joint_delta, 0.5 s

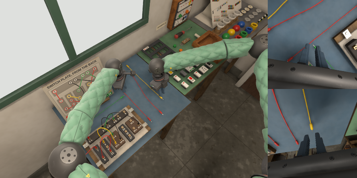R joints 107 48 -118 106 -67 86 48, 693 -263 57, -35 -2 -94, 6 -100 0, 17. L joints 100 13 -109 75 -62 75 -87, 855 -103 74, -19 -15 -97, -61 79 0, 17. Torso joints 579. Base. Camera 394 245 1028, 38 -35 -86, -66 -75 2

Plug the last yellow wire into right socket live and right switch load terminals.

R434446494381644621465500 L500500500501500500501500 B500500500
